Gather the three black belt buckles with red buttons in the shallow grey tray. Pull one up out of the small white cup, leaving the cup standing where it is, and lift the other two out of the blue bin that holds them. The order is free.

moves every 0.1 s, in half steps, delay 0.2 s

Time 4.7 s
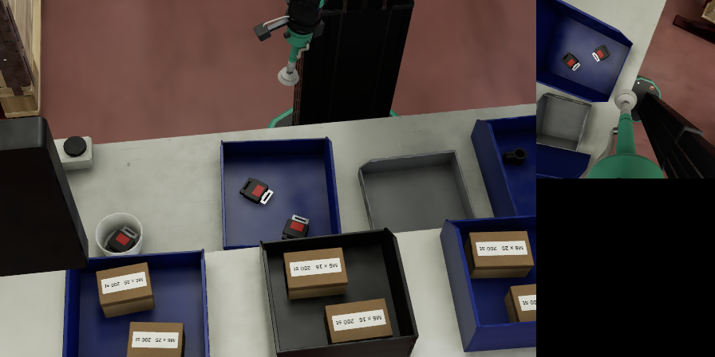C558 R515865542488599501448493585040e549733582

hold
R485500492494504501500
R463498476484508500500
R443498461476512501500
R428498450470516506500
R421498449467516510500
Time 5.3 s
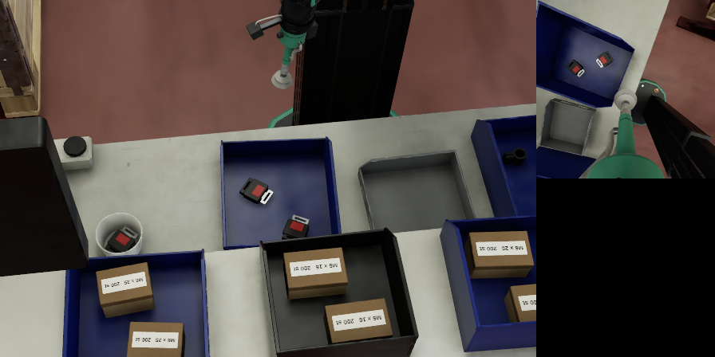C558 R512865540488599496451497587040e547734582

R424496451468516516500
R426498451470516520500
R423498449470516522500
R419496445470516522500
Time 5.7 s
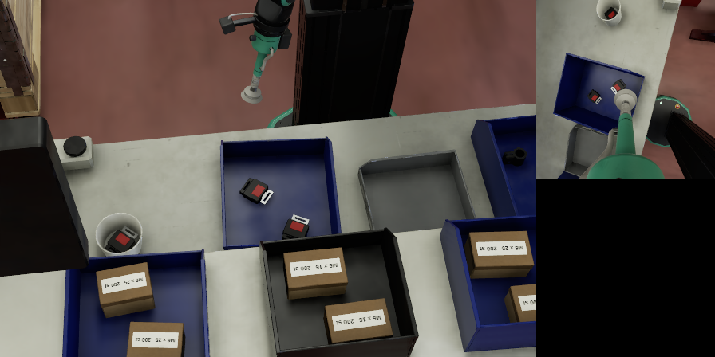C558 R496864530480595476460514591040e541736582

R414496442470516520500
R412498440470514520500
R408498439470514518500
R406496439475516511500
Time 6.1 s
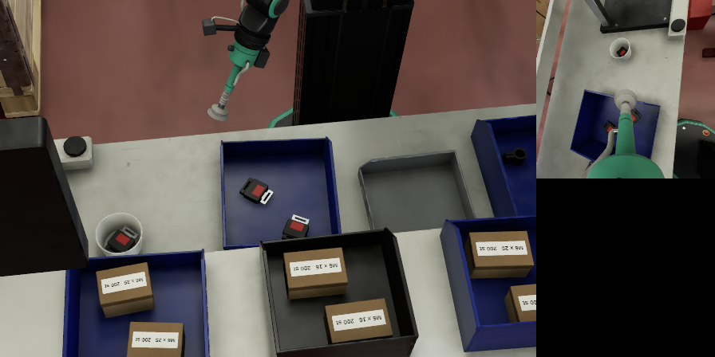C558 R477863516461583459469530590040e536741578

R408496439486516502500
R406496439497514492500
R406496437506514483500
R419496445512512478500
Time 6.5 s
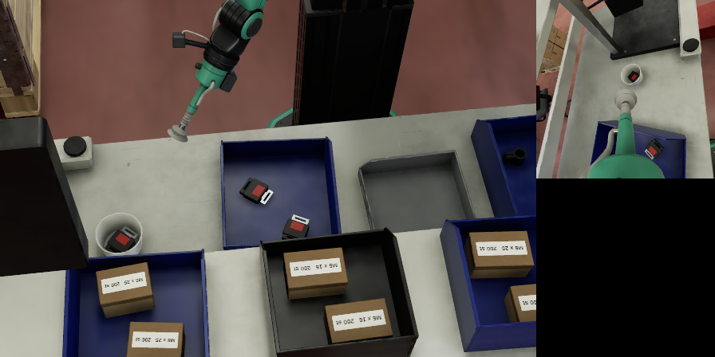C558 R457863503453575453477541588040e527750572

R439496461512508480500
R463496478507506489500
hold
hold
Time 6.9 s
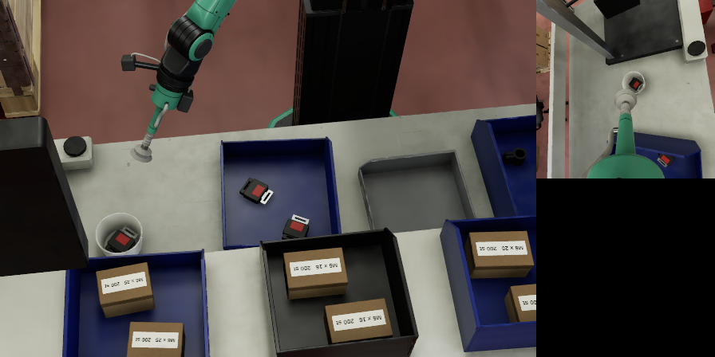C558 R441863492461584463489536593040e518763565

hold
R502498502
hold
hold
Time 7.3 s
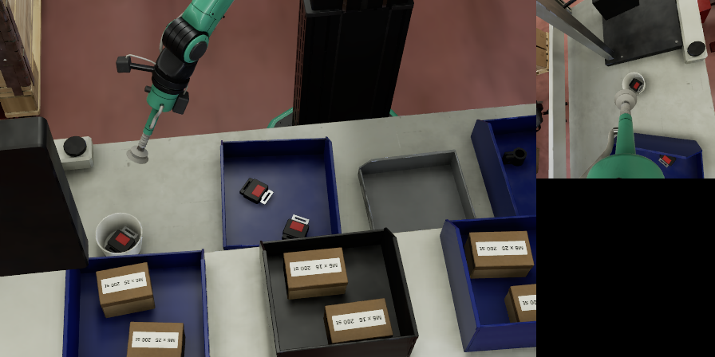C558 R440862492461584463490536593040e517765564

R502504502e498504500
R502516502e498516500
R502530502e498530498
R502540502e498538498
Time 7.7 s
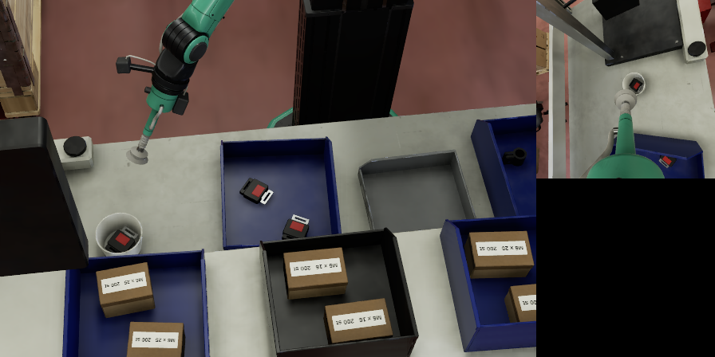C558 R440863492461584463490536593040e517765564

R500540502e498538498
R500534502e498536500
R500528502e500532500
R502528502e500532500
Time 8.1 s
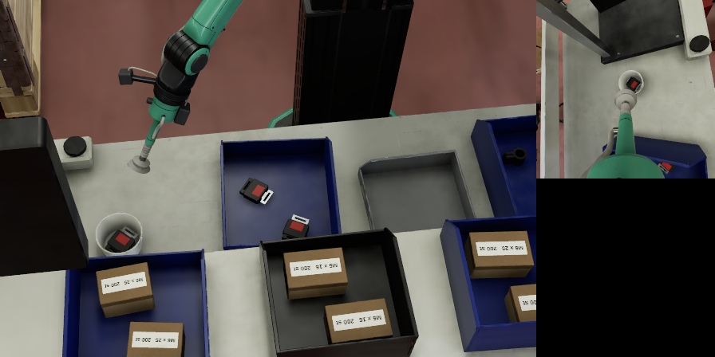C558 R440872492461584463490536593040e517773564

R502532502e500534500
R502532502e500534500
R502532502e500534500
R502532502e500534500
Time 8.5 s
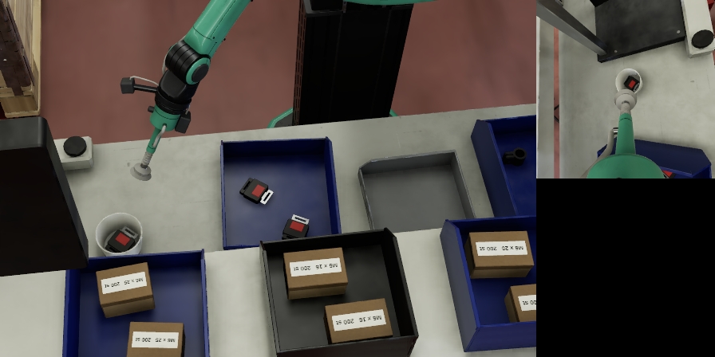C558 R440879492461584463490536593040e517780564

R500530502e500534500
R500530502e500534500
R500532502e500534500
R502530502e500532500
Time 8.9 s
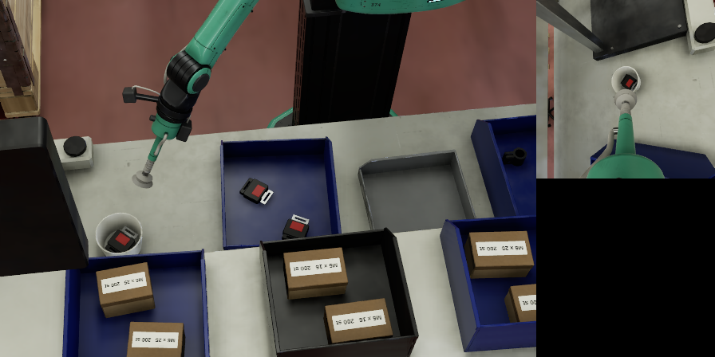C558 R440885492461584463490536593040e517787564

R502530502e500532500
R502530500e500532500
R502530502e500532500
R502528502e500532500
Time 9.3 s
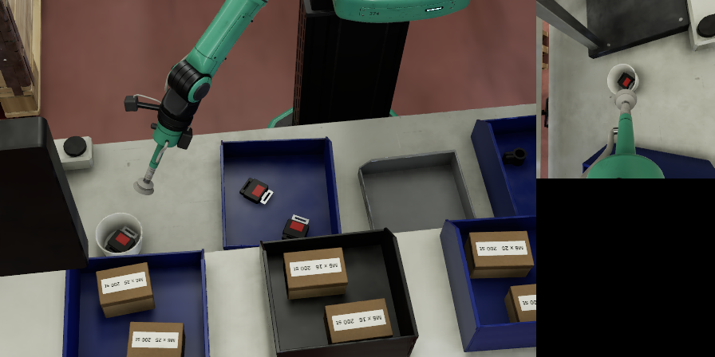C558 R440892492461584463490536593040e517794564

R502532502e500534500
R500532502e498534500
R500530502e498532500
R500526502e500530502
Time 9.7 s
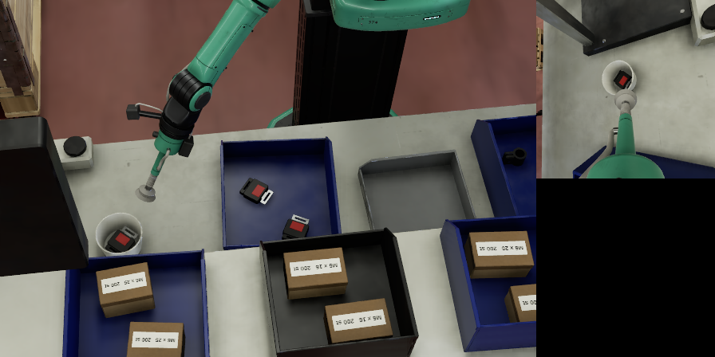C558 R440899492461584463490536593040e517801564

R502516502e502524502
hold
hold
hold
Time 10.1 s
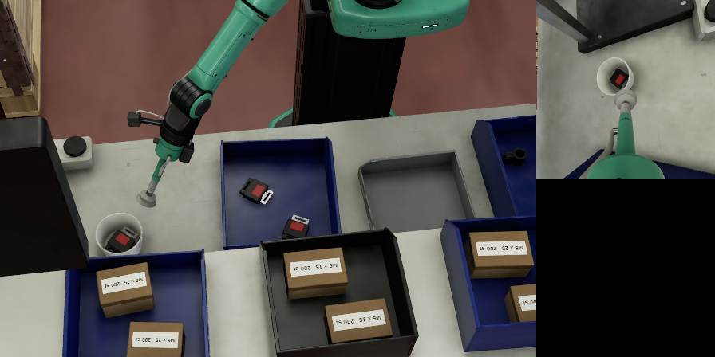C558 R440905492461584463490536593040e517807564

hold
hold
R482506482
R463512462500500502500
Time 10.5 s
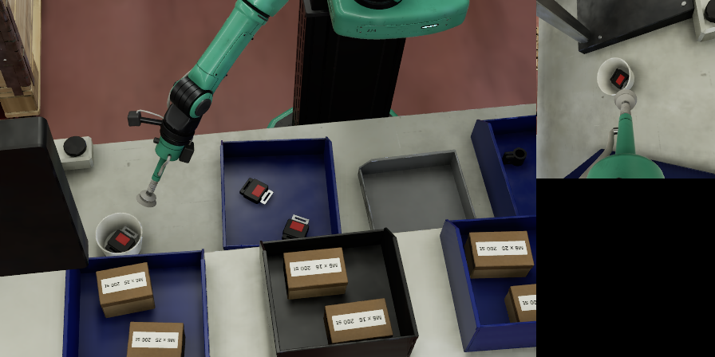C558 R440905492461584463490536593040e517807564

R452520449500500504500
R451522447499502506500
R463538458
R474552471
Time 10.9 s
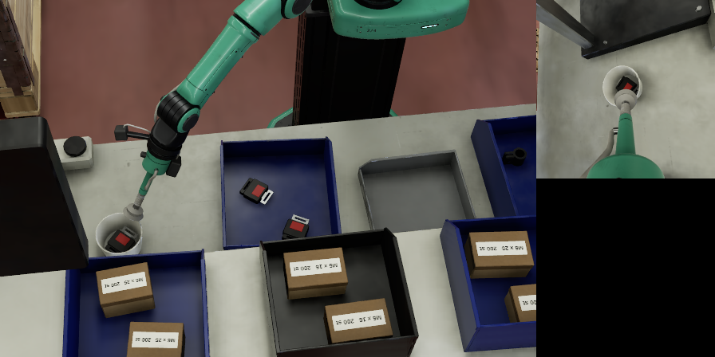C558 R432908484460584464490535593040e514818560

R484554484
R489548491
R496534498500500502500
R502522504502500500500
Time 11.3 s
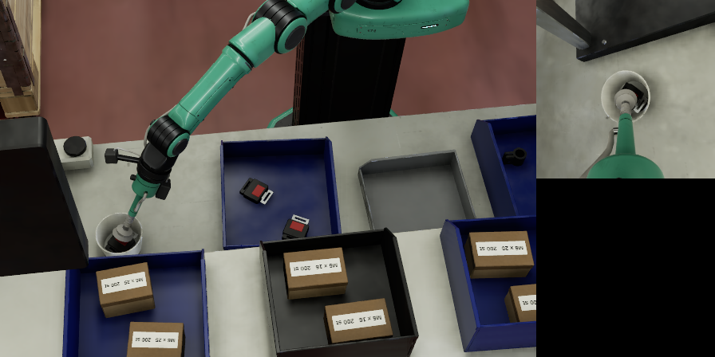C558 R427919478459584464490535593040e511840556

R511508509503500496500
R518506518505500493500
R521504522507500493500
R523502521507500493500
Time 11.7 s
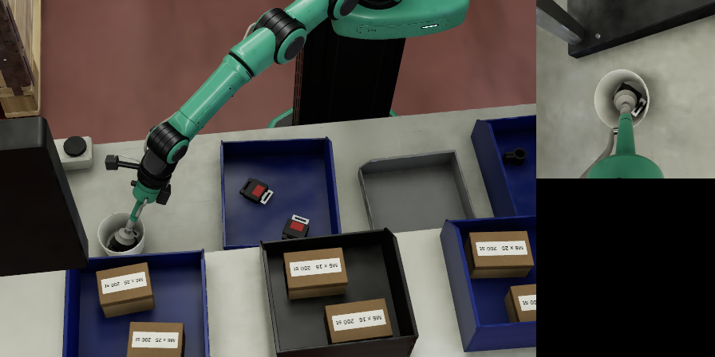C558 R428923479460585466491534594040e511848556

R523504521509500491500
R521502522509500491500
R521504522507500491500
R520502520507500491500
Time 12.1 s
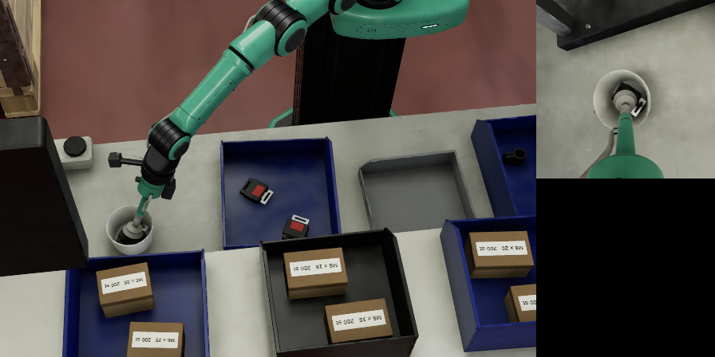C558 R431924482464588470492529595040e511842556

R521504522509500491500
R520502520509500493500
R516504514505500493500
R509506509503500496460
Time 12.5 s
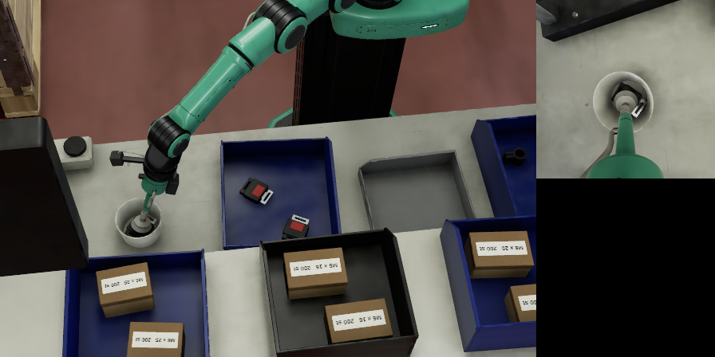C558 R436925487471593476494523597040e511840556

R502510504
R496508497
R498508496
R500504498500500500500
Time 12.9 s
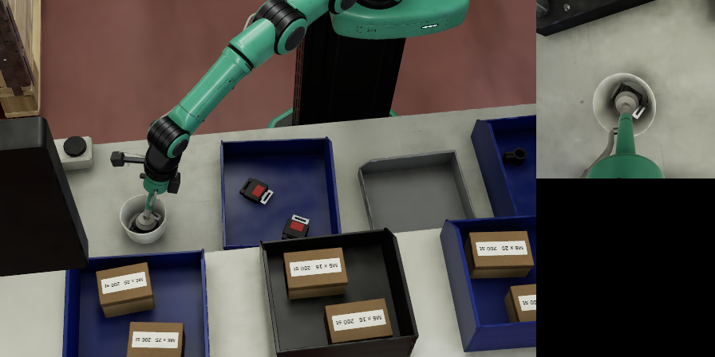C558 R437926488473594478495521598000e511841556

hold
hold
hold
hold
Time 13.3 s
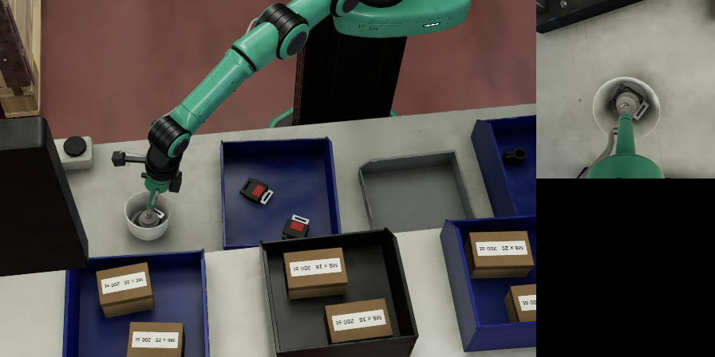C558 R438926489474594479495520598000e511847556

R482504482493500507500
R475500475489500511500
R471500473488500514500
R470498471486500514500
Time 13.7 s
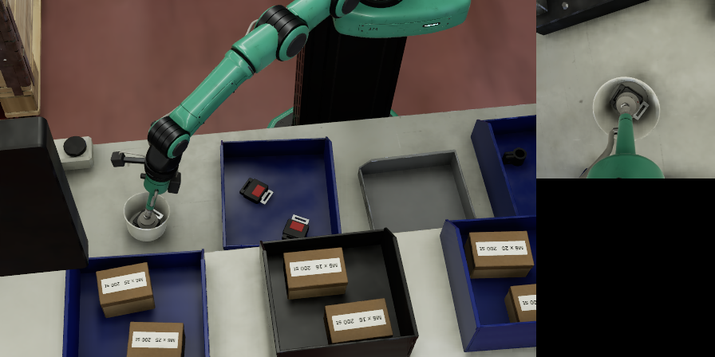C558 R437926488473594478495521598000e511848556

R473498473486500514500
R473498473486500514500
R473498473488498514500
R473498473488498516500
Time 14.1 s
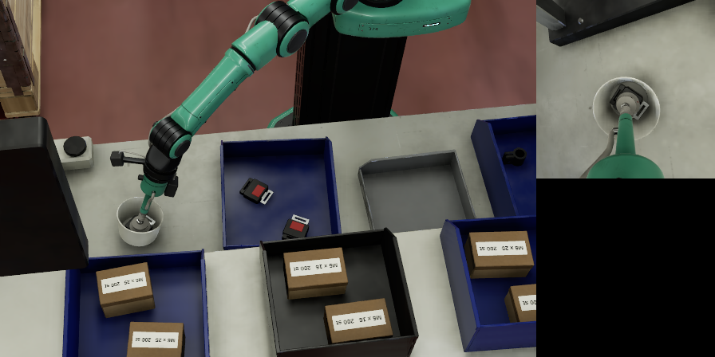C558 R433925484466589471493528596000e511845556

R471496473486500516500
R473496475486500514500
R475498477488500514500
R475498475486500514500
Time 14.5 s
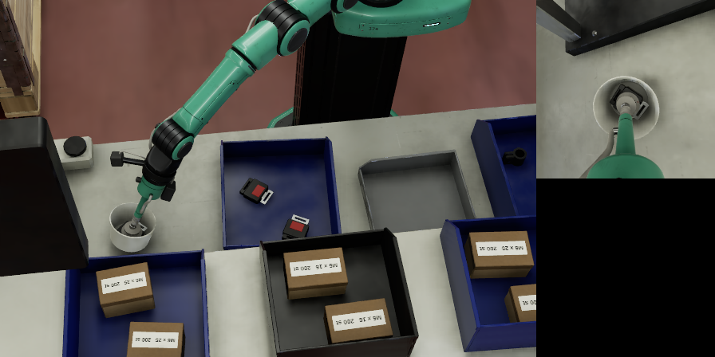C558 R429924481459585465491534594000e511844556

R475496475486500516500
R477498479488500514500
R484500484491498509500
hold
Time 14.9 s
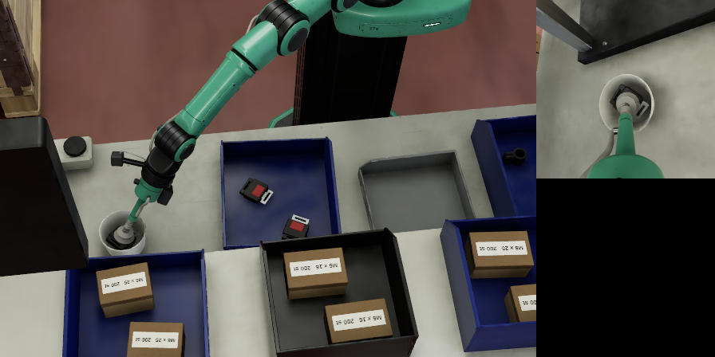C558 R425922477452577458487541590000e511844556

R491502493497500504500
hold
hold
hold
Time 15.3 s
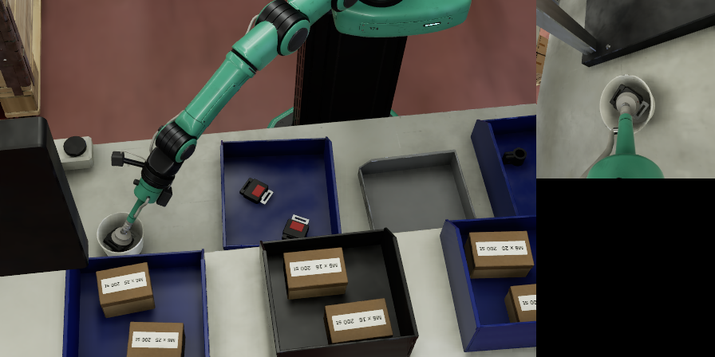C558 R424922476450575456486543589000e511844557

hold
R496478497
R500450500496498502500
R506430501
R517430504496498502500
R536426502493496505500
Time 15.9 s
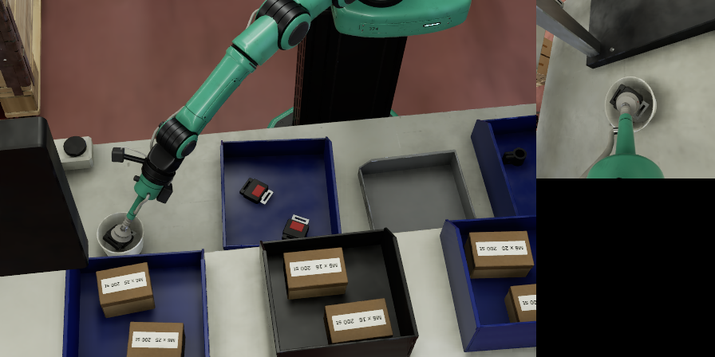C558 R425916476450574455485543589000e511837557

R557422503487494510500
R571422506487492512500
R573428507487490512500
R567444502491490507500
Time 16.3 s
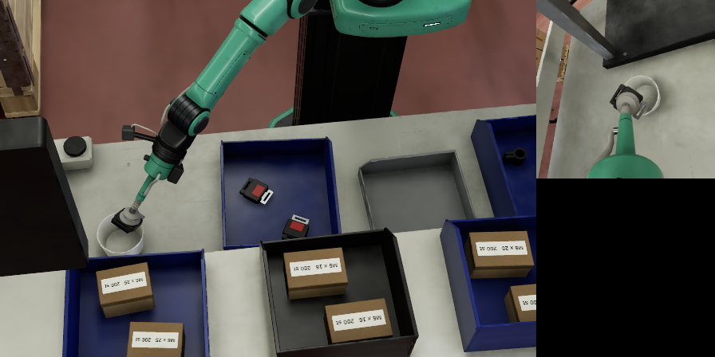C558 R433900478449571451482547586000e516816560

R557462501493492505500
R550470500495494505500
R565472502495492507500
R585470506495490507500
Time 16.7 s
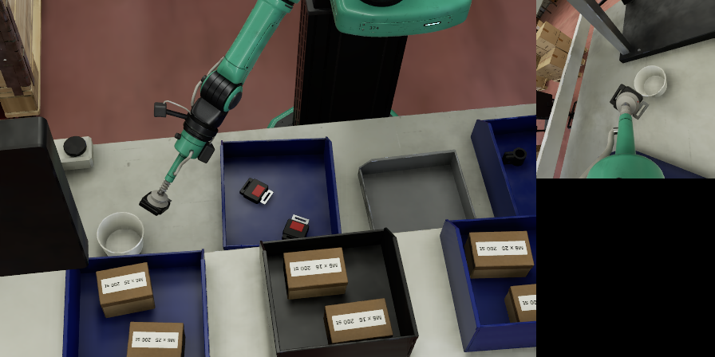C558 R448887480449565444474551582000e526799565

R600478508497488504500
R606488507498486500500
R608496507498484500500
R608500507500484500500
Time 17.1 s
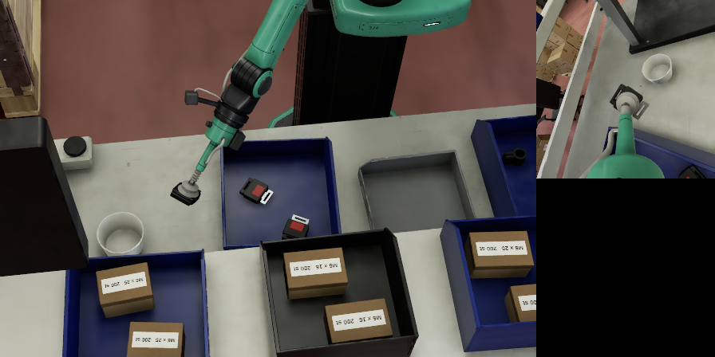C558 R466881482451562439467552579000e535789570

R608502507500482500500
R608502507500482500500
R610502507500482500500
R608500507500480500500
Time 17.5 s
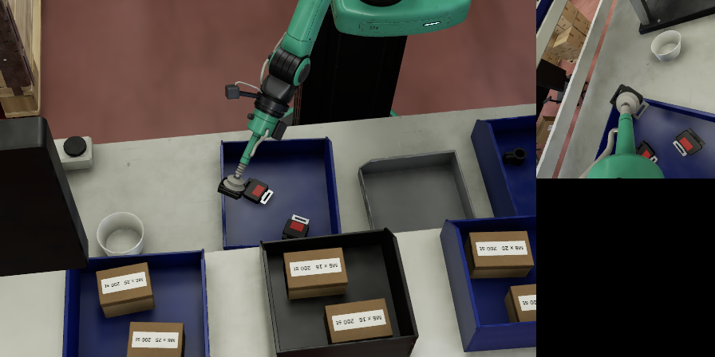C558 R489881484459564435459551575000e545782575

R608502509500480500500
R608500507500480498500
R608502507500478498500
R610502509500476500500
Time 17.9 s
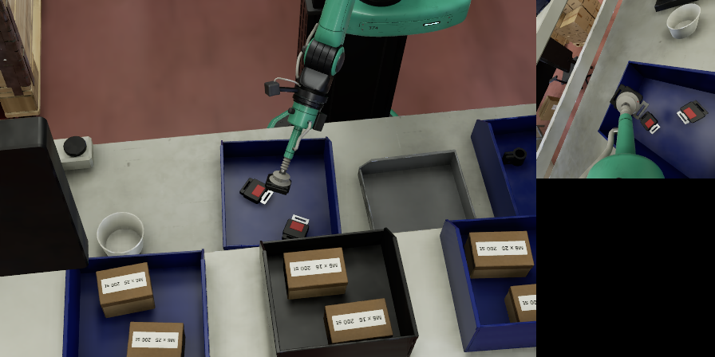C558 R512881487468565431449550570000e554778580

R610502509498476500500
R608502507498476500500
R608508507500474500500
R608518507502474500500
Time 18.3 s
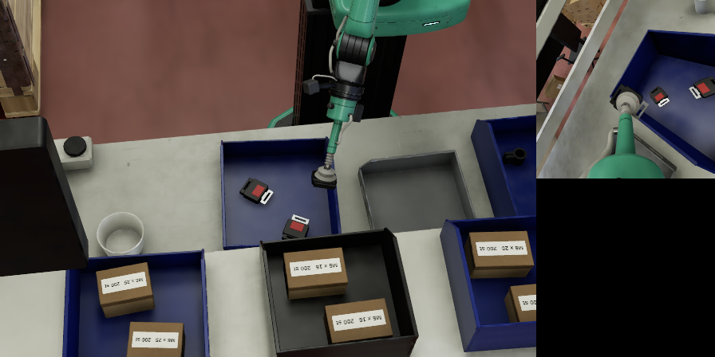C558 R536881489480567428439549562000e561775585

R602534508506474499500
R592554507508476499500
R577572507510480499500
R563588505514484498500
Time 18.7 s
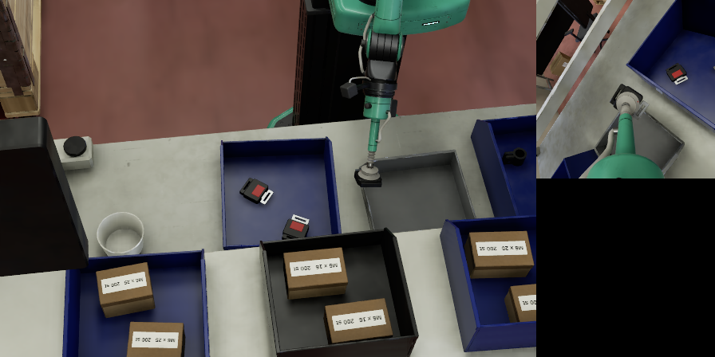C558 R559885492493570429429546552000e566774586

R545596503520488498500
R531596502526492499500
R518588500530496500500
R508578499532498502500
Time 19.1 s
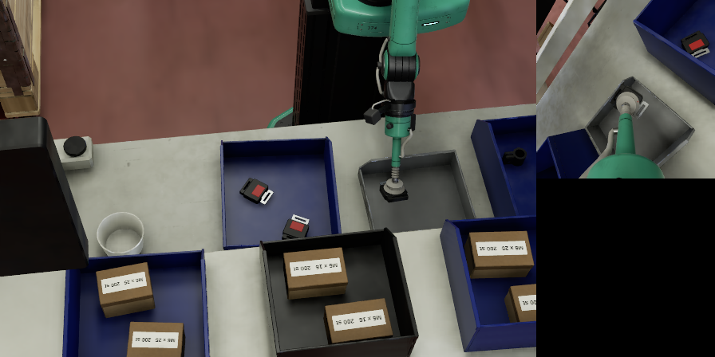C558 R572902493501579438423540549000e570781574

R500568500531500502500
R498558500527500503500
R502546498516502502500
R502532498506502501530
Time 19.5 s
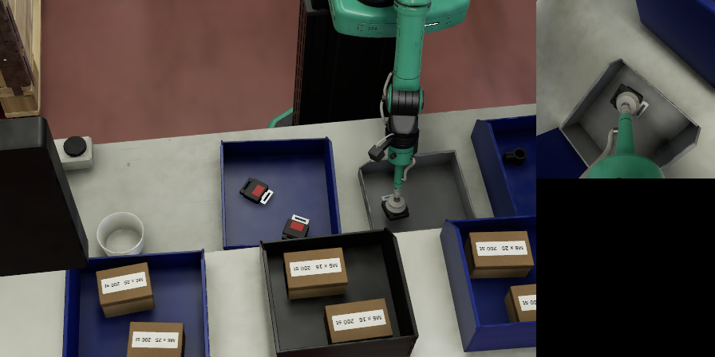C558 R575920493502592460422526556000e571789560

R498520500502500498500
hold
hold
R500500502498500500500
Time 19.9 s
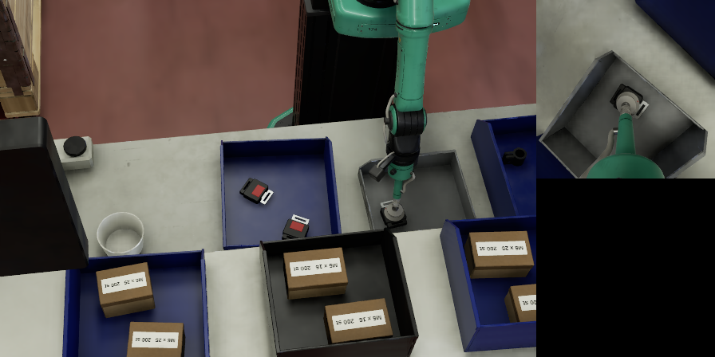C558 R575927494501595470422519559000e572795554

hold
R498500502
hold
hold
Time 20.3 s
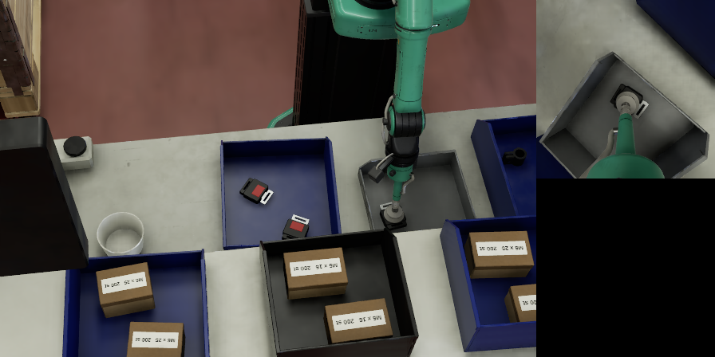C558 R575928493502595470422520559040e571794554

R495468507496502498500
R490436513490502499500
R480410515478504499500
R469402514468506498500
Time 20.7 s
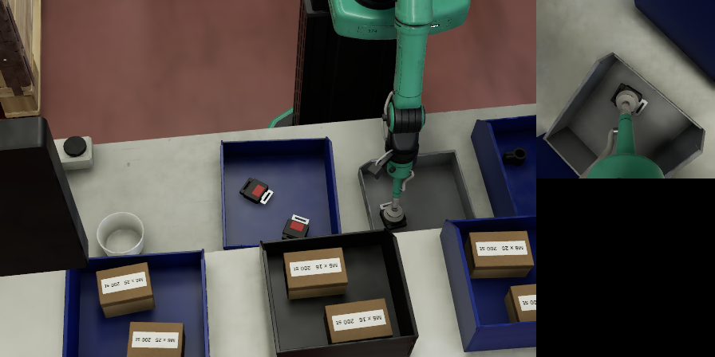C558 R575923494502595468422522559040e571792556

R465398514464508498500
R459398515464510500500
R450404518464512500500
R438412522466514502500
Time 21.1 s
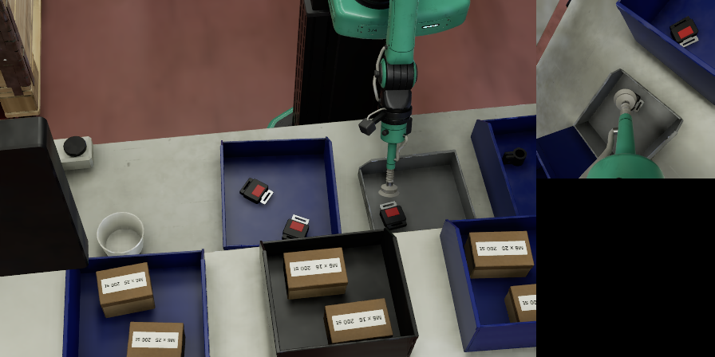C558 R570905497501586449425534557040e568779573

R423438529476520501500e489482576
R406466536484526502500
R396488541492528501500
R392498541498530502500
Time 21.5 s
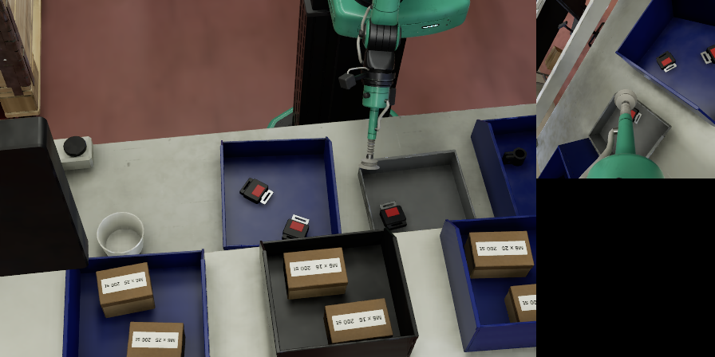C558 R555887503492571430432547556040e566772591

R392514541506532499500
R398530538514530496500
R404546536521528493500
R409558533527526491500
